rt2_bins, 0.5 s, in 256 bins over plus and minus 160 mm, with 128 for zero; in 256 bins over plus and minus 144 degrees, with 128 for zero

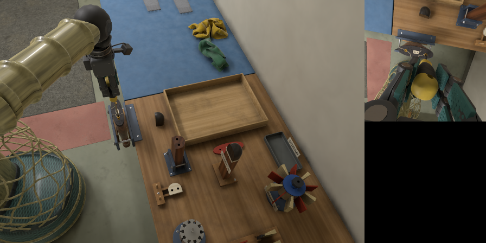R 627 22 313, 0 0 -100, 17 -99 0, 31. Base. Camera 808 -522 983, 5 53 -85, 100 -2 5

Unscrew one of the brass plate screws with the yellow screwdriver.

0 127 128 128 128 128 180 254 128 128 128
